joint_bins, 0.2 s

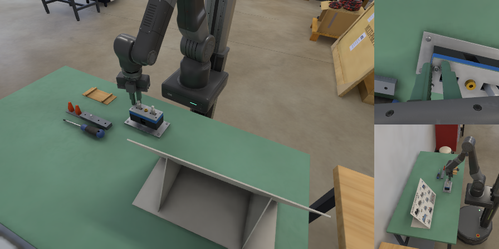R joints 7 28 117 0 35 -28, 378 -106 91, 0 0 -100, -36 93 0, 13. Torso joints 506. Base. Camera 852 330 612, -64 -28 -71, -46 88 7

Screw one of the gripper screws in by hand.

128 128 127 129 128 44 30 128 128 128 128
